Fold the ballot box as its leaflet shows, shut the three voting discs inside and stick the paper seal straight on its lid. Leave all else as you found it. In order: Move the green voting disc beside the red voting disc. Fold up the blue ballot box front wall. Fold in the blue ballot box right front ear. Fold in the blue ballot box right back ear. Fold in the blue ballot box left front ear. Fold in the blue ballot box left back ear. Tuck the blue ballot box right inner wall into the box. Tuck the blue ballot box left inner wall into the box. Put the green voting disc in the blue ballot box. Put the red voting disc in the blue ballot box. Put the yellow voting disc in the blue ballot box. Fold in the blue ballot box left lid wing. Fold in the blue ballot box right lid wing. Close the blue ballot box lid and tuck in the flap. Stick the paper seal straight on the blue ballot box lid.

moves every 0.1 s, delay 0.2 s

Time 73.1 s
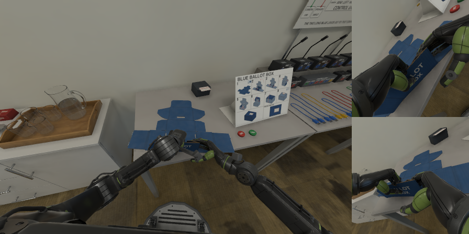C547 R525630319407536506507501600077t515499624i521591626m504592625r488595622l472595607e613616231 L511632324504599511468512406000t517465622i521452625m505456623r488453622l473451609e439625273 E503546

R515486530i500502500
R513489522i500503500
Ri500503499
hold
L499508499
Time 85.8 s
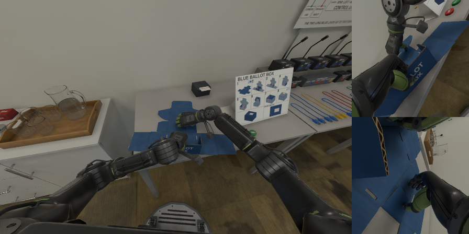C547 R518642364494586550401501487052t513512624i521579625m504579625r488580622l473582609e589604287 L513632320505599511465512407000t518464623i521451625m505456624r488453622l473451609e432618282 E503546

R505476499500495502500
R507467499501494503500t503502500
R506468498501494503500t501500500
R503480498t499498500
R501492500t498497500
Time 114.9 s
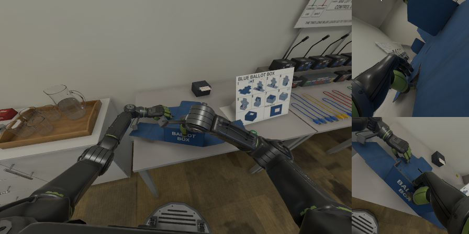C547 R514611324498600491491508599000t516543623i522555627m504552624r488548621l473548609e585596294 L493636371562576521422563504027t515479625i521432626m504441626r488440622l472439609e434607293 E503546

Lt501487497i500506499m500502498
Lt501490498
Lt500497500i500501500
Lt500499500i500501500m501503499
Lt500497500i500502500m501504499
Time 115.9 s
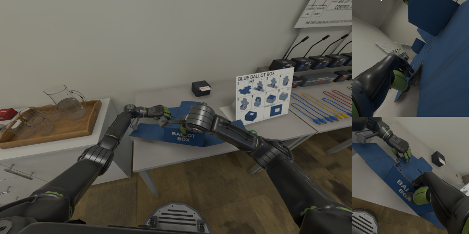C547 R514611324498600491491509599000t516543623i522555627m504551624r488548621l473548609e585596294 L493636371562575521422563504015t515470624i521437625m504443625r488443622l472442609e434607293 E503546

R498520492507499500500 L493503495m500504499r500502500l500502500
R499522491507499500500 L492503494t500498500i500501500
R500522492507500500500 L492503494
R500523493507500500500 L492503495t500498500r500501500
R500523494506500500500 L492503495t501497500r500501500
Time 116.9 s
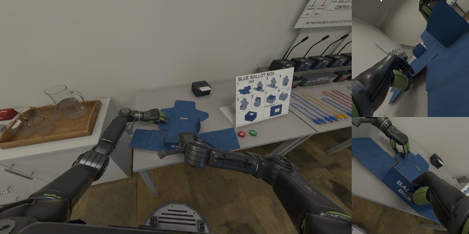C547 R513631319498599511490489599000t516542623i522555626m503552624r487550621l473549609e591606284 L486640367562575521422563504009t516467623i521441624m504446625r488447622l472445609e430610289 E503546

Lt499498500
hold
Lr500501500
L499498499t499497499m501503499
Li500501500m501504499
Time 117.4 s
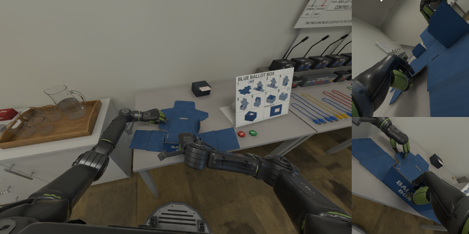C547 R513631319498599511490489599000t516542623i522555626m503552624r487550621l473549609e591606284 L486640367562575521422563504008t515467624i521442624m503447625r488448622l472446609e430610289 E503546

hold
Ri497470484r501493497 Lt499498500
Ll501501500
Lr500501500
R501503499 Lt499497499i500501500m500505498
R501505499r502492496l501499500
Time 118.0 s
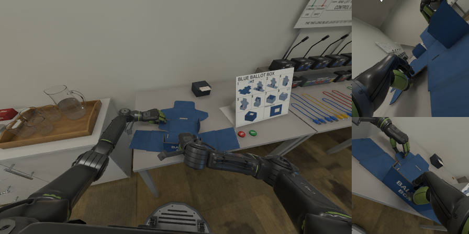C547 R513631319498599511490489599000t516542623i521554626m503552624r487549622l473549609e591606284 L486640367562575521422563504007t515466624i521443624m504447626r488449622l473447609e430610289 E503546

R502506499500501500500
R502507499
hold
hold
R502507499 L503492501505502506500t500498500m500502499
R502508499 L506487501509503512500t500499500m500501500e490495501
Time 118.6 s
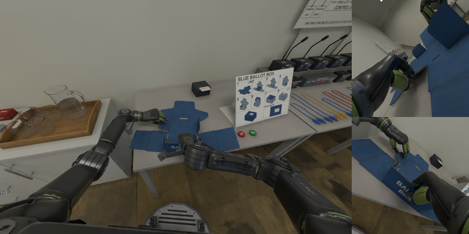C547 R513632319498599512490488599000t515542623i521554626m504552624r486549621l473549609e591606284 L486640368562575521422563504005t515466623i521444624m504447626r488449622l473447609e430610290 E503546

L508486501510503515500t500502500i500498500m500497500r500498500l500498500e488494501
Rt506537478i498474487m501492496r502495498 L509489499509502515500t500504500i500495500m500495500r500495500l500495500
L511492498508501515500t499510500i500490501m500485500r500485501l500486500
L512494498508501516500t500522500i500479501m500476500r500476501l500475500
L513495497508501516500t500523499i500483501m500480500r500481500l500478500
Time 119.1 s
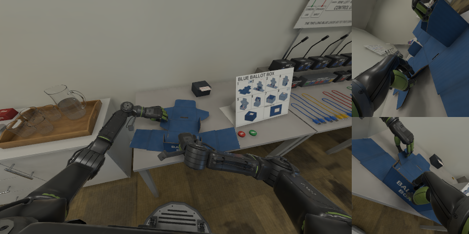C547 R513632319498599512490488599000t516542623i521554626m504552624r487549621l473549609e591606284 L489635368545584530411542515013t515470624i521440624m504444625r488446622l473444609e425607290 E503546

L513496497508502516500t500520498i500489500m500487500l500485499
L513498496508502516500t499511498r500493499
L514498496508502515500t500505499l500498500
L516499496507502511500t501500500i500499500
L518500496506502508500t499495501
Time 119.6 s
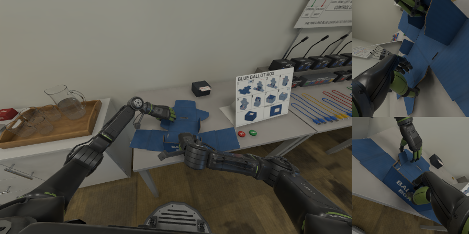C547 R513632320498599512490488599000t517543623i521555626m504552624r487549622l473549609e591606284 L494634367522589541403514521061t516498623i521422625m504421625r488424622l473418609e425605292 E503546

L519501496504501504500t499493501
L520501497t498492501
L520505497501500500500t499493501
L520507497t500493501
L517510497t500492501
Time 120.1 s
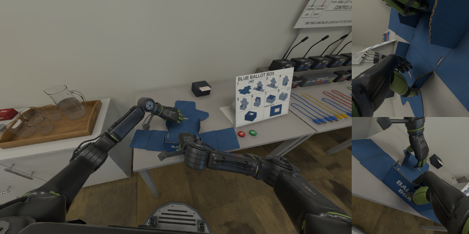C547 R513632320498599512490488599000t517543623i521555626m504552624r487549622l473549609e591606284 L504635366512587549403500524059t514494624i521421625m504421625r488420622l473418609e430605295 E503546

L514512497t501493500
L510515498t501493500
L508514499t502494500
L505509499
Lt503496500
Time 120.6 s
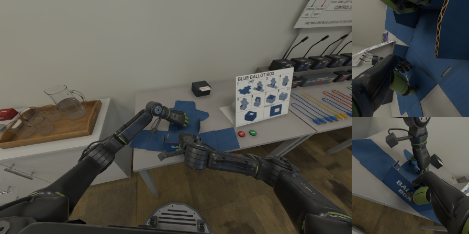C547 R513632320498599512490488599000t517543623i521555626m504552624r487549622l473549609e591606284 L511641365512586549403500524052t513488624i521422625m504421625r488420622l473418609e435607294 E503546

Li501496501
R501509500 L499506500499501501500t504496500i501495501
L494498499500504503500i501494501
L487489499500507505500t505496500i502493501
L481484501501506507500t503499500
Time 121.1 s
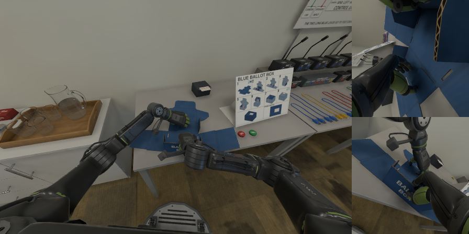C547 R513632320498599512490487599000t517543623i521555626m504552624r487549622l473549609e591606284 L511641365513586550403500525050t514487624i520423625m504421625r488420622l473418609e435607295 E503546

L478484502501504508500t501493500i500504500m500505500r500505500l500504500
L479490502500502507500t498500500i499504500
L480495504500501505500i499505500m500505500r500505500l500504500
L482497505500500503500i500505500m500505500r500505500l500504500
L484498506i500506500m500505500r500505500l500504500
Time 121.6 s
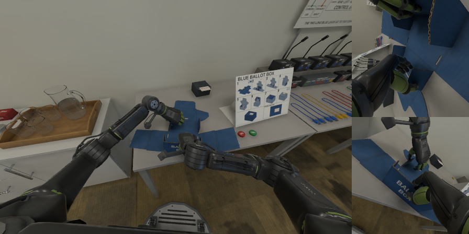C547 R513632320498599512490488599000t517543623i521555626m504552624r487549622l473549609e591606284 L501635365506587549406488533044t516482624i521421626m504425625r488425622l473422609e429601297 E503546

L485499505i500506500m500505500r500505500l500504500
L485499505i500506500m500505500r500505500l500504500
L490499503i500506500m500505500r500505500l500505500
Li500506500m500505500r500505500l500505500
Li500506500m500505500r500505500l500505500
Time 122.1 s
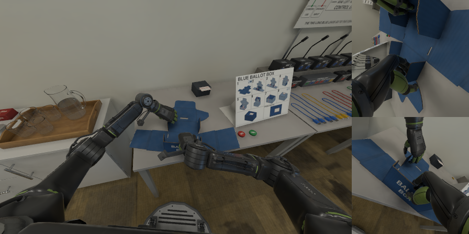C547 R513632320498599512490488599000t517543623i521555626m504552624r487549622l473549609e591606284 L492635368505587549406486533038t515484624i521430626m504432625r488432622l472428609e426600297 E503546

Li500507500m500505500r500505500l500505500
Li500507500m500506500r500505500l500505500
Li500507500m500506500r500505500l500506500
L501500500i500507499m500506500r500505500l500506500
Li500508499m500506500r500505500l500506500
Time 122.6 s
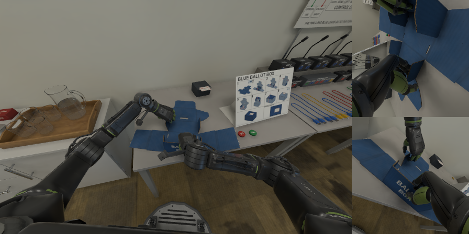C547 R513632320498599512490488599000t517543623i521555626m504552624r487549622l473549609e591606284 L492635368505587549406486533030t515484624i521439626m504440626r488439622l472435609e426600297 E503546

Li500507500m500506500r500505500l500506500
Lt500491499i500503499m500501499r500506500l500508500
Lt501477496i499508496m500502497r500505500
Lt503464490i498514492m501505496
Lt504463485i498516490m501508495
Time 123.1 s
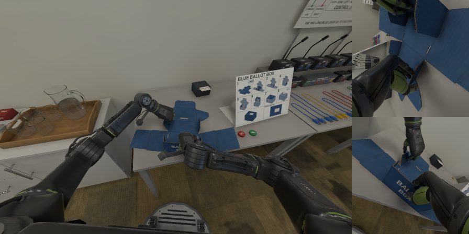C547 R513632320498599512490488599000t517543623i521555626m504552624r487549622l473549609e591606284 L492635368505587549406486533017t515480624i521449625m504448625r488448622l472446610e426600297 E503546

Lt502481493i500514493m500504498
Lt501489497i501515495m500504500r500503500l501503500
Lt498497500i499511498m500501502
Lt498499500i499510497m500500502
hold
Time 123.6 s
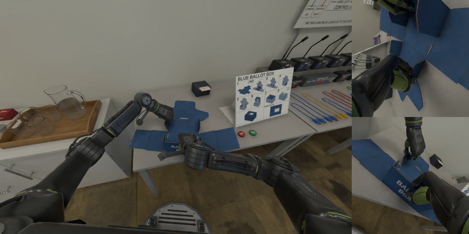C547 R513632320498599512490488599000t517543623i521555626m504552624r487549622l473549609e591606284 L493634369505587550406487533000t517466622i521449625m505455622r488452622l472450610e426600297 E503546

L499502500t498494498i499510495
hold
hold
L499496495
L499492490
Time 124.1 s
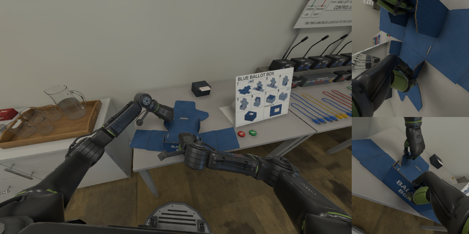C547 R513632320498599512490488599000t517543623i521555626m504552624r487549622l473549609e591606284 L493635368505587549406487533002t517469623i519451625m504454623r488453622l473452609e426600297 E503546

L499490486501501500500
L498490484t498491498i501511496m500502500
R501508499 L498491484
L498494483500500501500t499490498m500503500
L499495482t500488497i498509497
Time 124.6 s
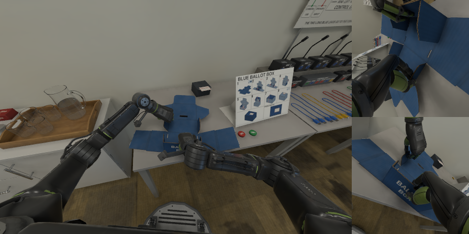C547 R513632319498599512490488599000t517542623i521554626m504552624r487550622l473549609e591606284 L492631363505586551407486533002t515470624i521452625m504455623r488453622l473452609e421601294 E503546

R502508500 L499496482t500487497
L499498481500500500500
L499501481t502487496i498507497
L498503481
L499505481
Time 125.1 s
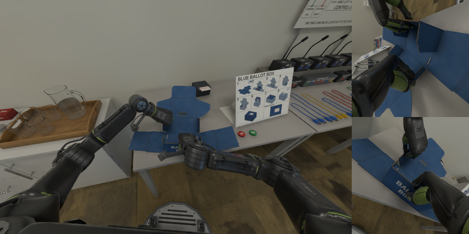C547 R513632319498599512489488599000t517542623i521554626m504552624r487550622l473549609e591606284 L491628355505585552406486532000t513471624i522455624m504457623r488453622l473452609e416602290 E503546

L499508482
L499510483500501500500
L499511484t503487497
L499512485
L500509491
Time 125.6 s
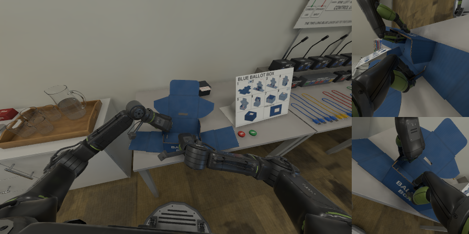C547 R513632319498599512489488599000t517543623i521554626m504552624r487550622l473550609e591606284 L491630347505585553406486532000t513470623i520456623m504457624r488453622l473452609e413604286 E503546

L500506496t503487497i500503499m500502499
L500503499
hold
hold
L501504500
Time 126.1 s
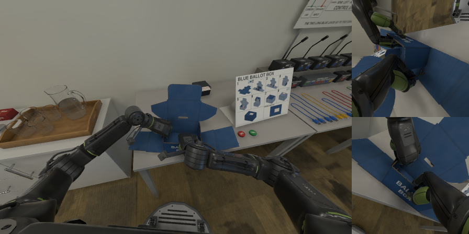C547 R513632320498599512489488599000t517543623i521554626m504552624r487550622l473550609e591606284 L490632344506585553407486533000t514470624i521456624m504456624r488453622l473452609e411605283 E503546

L501506500
L500507500
L500507500
L500507501
R502509500
hold
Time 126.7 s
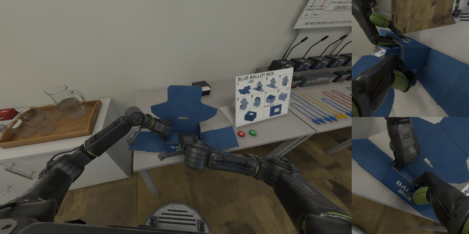C547 R513632320498599512490488599000t517543623i521554626m504553624r487550622l473550609e591606285 L490633343506585553407486533000t514470624i521456623m504456623r488453622l473452609e411606283 E503546

Lt504487496
hold
hold
L501507501
L501508501
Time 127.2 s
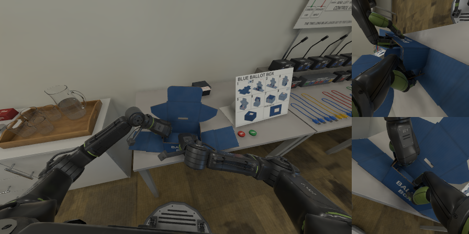C547 R513632320498599512490488599000t517543623i521554626m504553624r487550622l473550609e591606285 L490634343506585553407486533000t515470624i521456623m504456624r488453622l473452609e411606283 E503546

L500508502
L500507503
hold
hold
R502508502 L500507502
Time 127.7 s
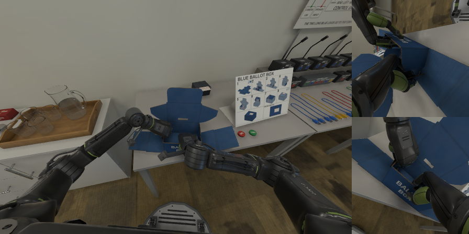C547 R513632320498599512490488599000t517543623i521554626m504553624r487550622l473550609e591606285 L490634343506585553407486533000t515470624i521456623m504456624r488453622l473452609e411606283 E503546

R502507505
R502507506 L500508503
R502506504 Li499502499m501504498
L500508501
R502506503 L500508501
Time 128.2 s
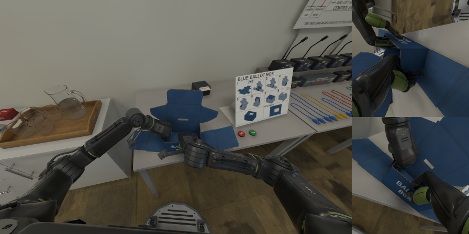C547 R513632321498599512490488599000t517542623i521554626m504552624r487550622l473550609e591606285 L490635344506585553407486533000t515469623i521456623m504456624r488453622l473452609e411606283 E503546

L500509501
hold
hold
L499509501t503488497i501500500
R502505503 L499511501501500501500
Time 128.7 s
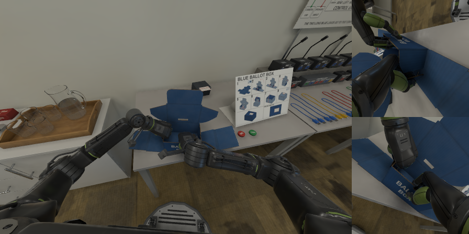C547 R513632321498599512490488599000t517542623i521554626m504552624r487550622l473550609e591606285 L491636344506584553407486533000t515470624i520457623m505456623r488453622l473452609e411606283 E503546

L499512501503500501500t503489497i500499500
L500510500504500500500i500498501
L500510500503500500500t503490498m500503499
L500510501
L499508501t503491498i500501500
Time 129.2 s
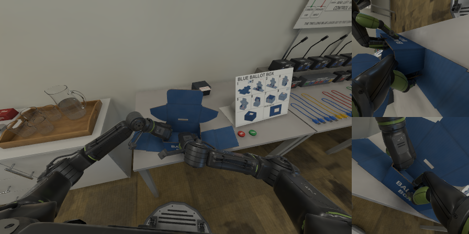C547 R513632321498599511490488599000t517542623i521554626m504552624r487550622l473550609e591606285 L491638344505581558407484532000t515470624i521455624m505456624r488453622l473452609e410608280 E503546

Lm500503499
L499507501
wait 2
L499508501
L499510501
L499511501
L499512501t501492498i499504498m500501500
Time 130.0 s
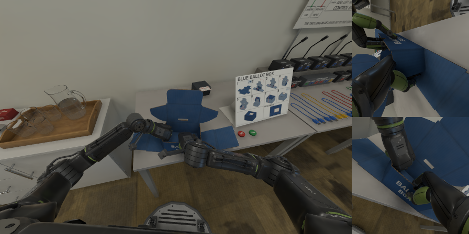C547 R513632321498599512490488599000t517542623i521554626m504552624r487550622l473550609e591606285 L491639344505581558407484532000t515469624i521455624m504456624r488453622l473452609e410608280 E503546

L499512501
L498512501
L498512501
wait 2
Lt502483495i500507497m501503498
L498511501t504470488i499514493m501507496
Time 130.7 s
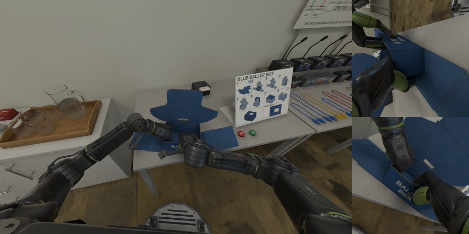C547 R513632321498599512490488599000t517542623i521554626m504552624r487550622l473550609e591606285 L491639344505582557406484531000t515469624i521456623m505455624r488453622l473452609e411608281 E503546

L498510501t506461481i497519489m501509494
hold
Lt506461480i497520489m501510494
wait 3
R501500501t502524488i499484493m501495497r501496498l500499500
Rt500504499i500497499m500499500r500499500l500499500
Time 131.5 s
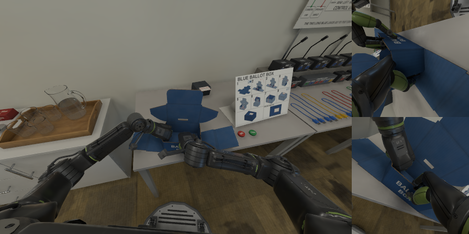C547 R513632321498599512490488599000t517542623i521554626m504552624r487550622l473550609e591606285 L491639344505582557406484531000t515468623i521456623m503456624r488453622l473452609e411608281 E503546

R501500501t500498500i499501500m500501500r500502500l500502500
Rt500497500i499503500m500504500r500504500l499504500
Rt499493500i500512501m500508500r499511500l500509500
Rt498480500i500520498m500515500r500519500l499520500 L499509501
Ri500515499m500515501r501515500l500517500
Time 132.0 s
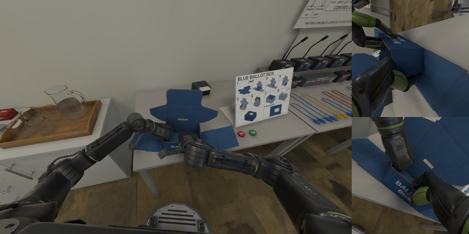C547 R513631320498599511490489599001t517540624i521556627m504554624r487552622l473551610e591606285 L491639343505582557406484532000t515468623i521456623m503456624r488453622l473452609e411608280 E503546

Rt499489501i500506499r501510499l500510500
R499500501r500505499l500507499
R499500502
hold
R500499501l500501500
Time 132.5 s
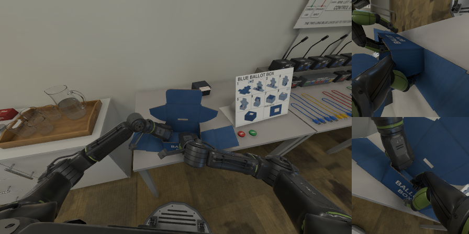C547 R513632321498599511491489599036t515521625i521572626m504572625r487572621l473572609e590606285 L491639343505582557407484532000t515468623i521456623m503456624r488453622l473452609e411608280 E503546

hold
hold
R500486500t500498499i500502499m500503500r500502500l500502500
R500472500
R501467501502498500500t500498500
R502470503504496501500
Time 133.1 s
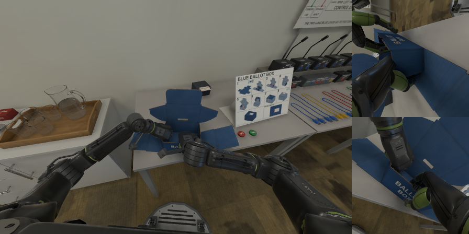C547 R513628321498599511490488599037t515521624i521573625m504573625r487574621l473576609e589605287 L491639343505582557407484532000t515468623i521456623m503456624r488453622l473452609e411608280 E503546

R505476505507492501500
R507481507511489502500e526487496
R509484508513487503500
R509484509513487503500
R509485511513488504500
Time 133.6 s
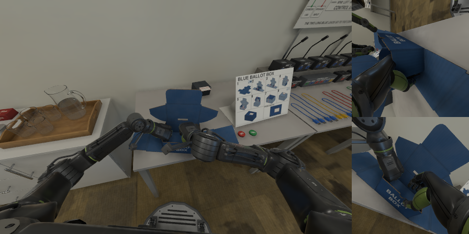C547 R514615323495598521480478595040t515519625i521574625m504575625r487575621l473576609e595600288 L491639343505582557407484532000t515468623i521456623m503456624r488453622l473452609e411608280 E503546

R509486514514489505500
R511487516514491506500
R511488518515492507500
R511489519515492508500
R511490520514492507500
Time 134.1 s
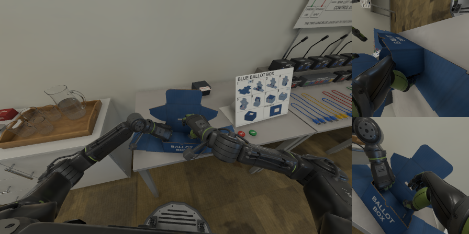C547 R519607330481588543464453581040t515519625i521574625m504575625r487575621l473576609e611595279 L491639343505582557407484532000t515468623i521456623m503456624r488453622l473452609e411608280 E503546

R509494523511494505500
R507498527506496503500e505495497
R505501530503498502500e500495505
R504502531
R504503530l499501500
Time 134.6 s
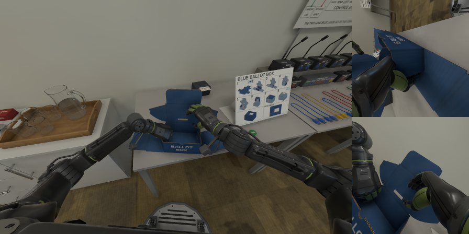C547 R523603344466575557461433563040t515519625i521574625m504575625r487575621l473576609e619592271 L490639343505582557407484532000t515468623i521456623m503456624r488453622l473452609e410608280 E503546

R506502525
R509500500r500502501 L498510500
R512497473t500494500i500506500m500506500r500509501l500506500
R514496459t500492500i500508500m500508500r500512501l500508500
R516495460499499500500r500512500
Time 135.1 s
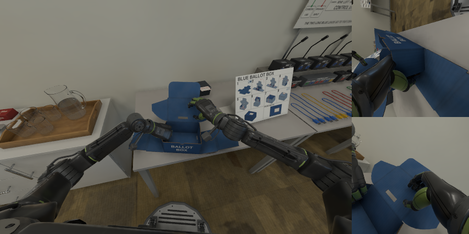C547 R527603351465574557461433563040t515519625i521574625m504575625r488574621l472577609e621590269 L491639343505582557406484532000t515468623i521456623m503456624r488453622l473452609e410608280 E503546

R523494471499492499500r500503500
R529492482499485499500
R526492490499486500500r500497500
R518494495499490500500
R513496497499492500500
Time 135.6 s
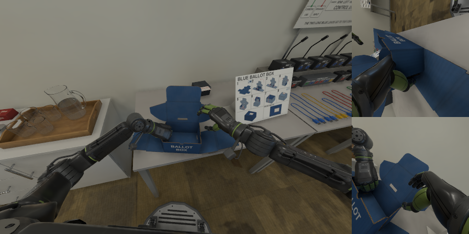C547 R539600336459575552452434558055t515512625i521582625m504582625r488584622l473585609e634576254 L490639343505582557407484532000t515468623i521456624m503456624r488453622l473452609e410608280 E503546

R512495497500492500500
R513495496500493500500
R512496497500494500500
R510497498499495499500
R510497498499495499500
